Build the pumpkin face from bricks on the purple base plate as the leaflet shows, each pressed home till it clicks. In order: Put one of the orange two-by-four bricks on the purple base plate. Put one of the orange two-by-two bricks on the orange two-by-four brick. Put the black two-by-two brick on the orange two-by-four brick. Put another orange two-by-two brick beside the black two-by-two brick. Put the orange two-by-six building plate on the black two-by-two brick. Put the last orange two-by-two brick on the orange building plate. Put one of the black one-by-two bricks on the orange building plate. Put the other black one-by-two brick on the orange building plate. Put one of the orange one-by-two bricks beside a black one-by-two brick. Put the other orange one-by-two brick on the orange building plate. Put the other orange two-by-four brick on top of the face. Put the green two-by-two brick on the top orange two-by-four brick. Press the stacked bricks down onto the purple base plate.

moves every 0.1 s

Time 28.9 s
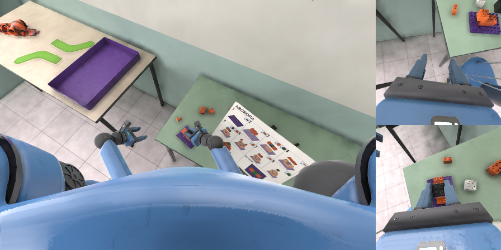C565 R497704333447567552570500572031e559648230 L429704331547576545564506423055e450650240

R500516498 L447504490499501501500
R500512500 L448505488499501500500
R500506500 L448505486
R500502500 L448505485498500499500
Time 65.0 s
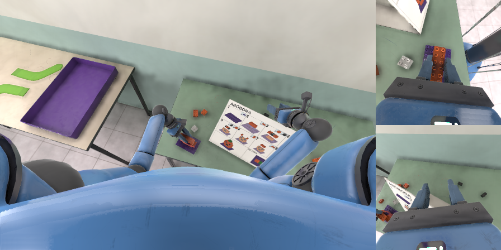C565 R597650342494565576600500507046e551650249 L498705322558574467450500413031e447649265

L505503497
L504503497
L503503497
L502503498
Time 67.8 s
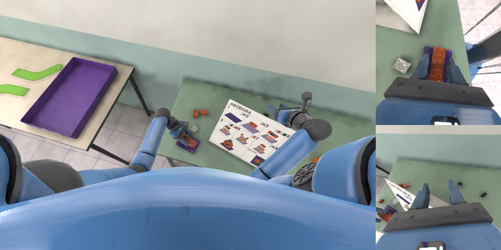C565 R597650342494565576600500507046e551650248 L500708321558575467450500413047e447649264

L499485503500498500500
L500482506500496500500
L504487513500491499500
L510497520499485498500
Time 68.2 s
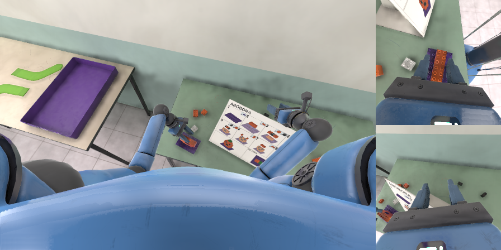C565 R597650342494565576600500507046e551650249 L501702324560574471457500410043e447649264

L515503528499479498500
L519505535500474498500
L521505539500471497500
L521505540500470497500
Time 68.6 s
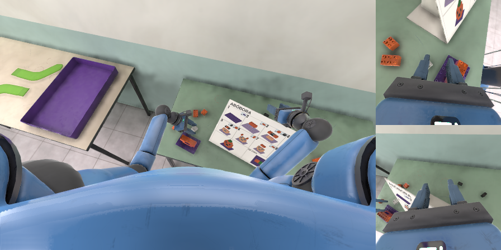C565 R597650342494565576600500507046e551650248 L507703336568572491487500401043e447649265

L520505541501469497500
L519505541502469497500
L518505540502469497500
L517506540502469497500
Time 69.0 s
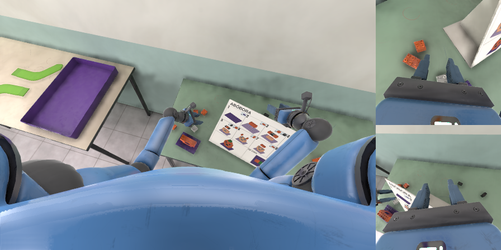C565 R597650342494565576600500507046e551650249 L517706357567569528538500408043e450648267

L516505538502471498500
L514504534502474499500
L510503525502480499500
L507502516502487499500
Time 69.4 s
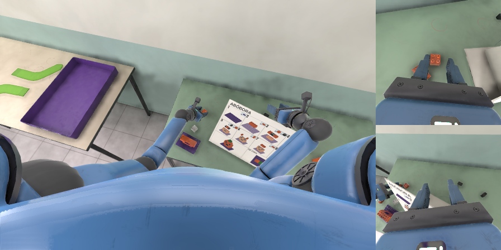C565 R597650342494565576600500507046e551650248 L523708371554566552570500428043e455647272

L504500508501493499500
hold
hold
hold
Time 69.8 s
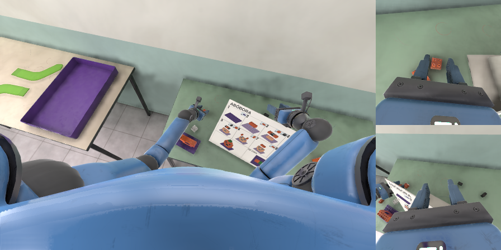C565 R597650342494565576600500507046e551650249 L524708373551565556574500433043e457646274

hold
L501505502
L503510504
L504515506
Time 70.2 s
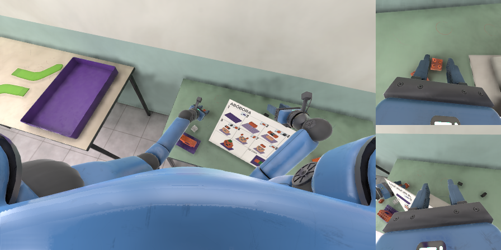C565 R597650342494565576600500507046e551650249 L525711374551565556574500433043e458645275

L505519507
L504516505
L502511502
L501506501
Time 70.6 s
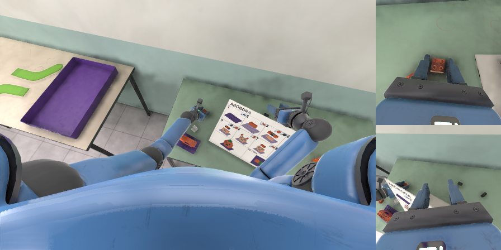C565 R597650342494565576600500507046e551650248 L527718376551565556574500433043e461643281

hold
hold
L499500499500500501460
L499500500500500501460
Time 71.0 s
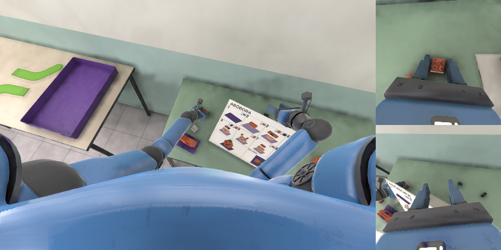C565 R597650342494565576600500507046e551650248 L527718376550566556574501433043e462642282

L500500500500500500460
hold
L500499500500500500461
hold
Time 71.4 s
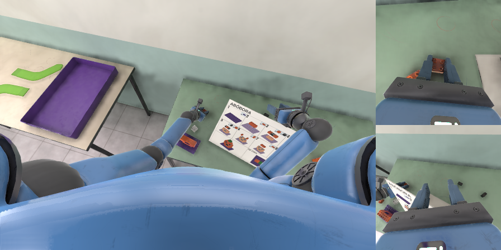C565 R597650342494565576600500507046e551650248 L527718376550566556574501433030e462642282

hold
L500495499
L500488499
L499480499
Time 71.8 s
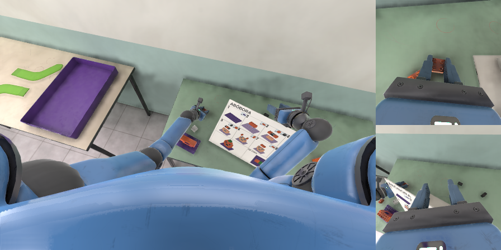C565 R597650342494565576600500507046e551650248 L527714376550566556574501433030e461643280

L496474499
L486479496
L476486493
L465490489500501499500
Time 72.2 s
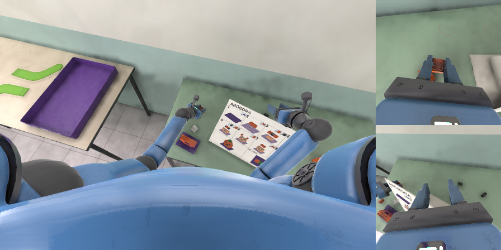C565 R597650342494565576600500507046e551650248 L519706374551566556574501433030e455646273

L457491487
L453492486
L453492486
L453492486500501500500
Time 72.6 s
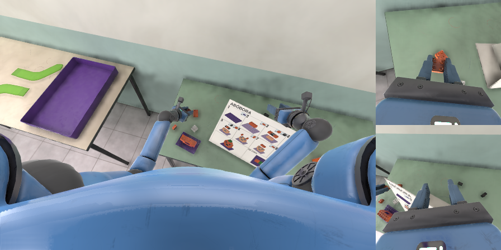C565 R598650342494565576600500507046e551650249 L498702367552565555573500432030e447650261

L454493486
L458494488
L464494490
L475496492
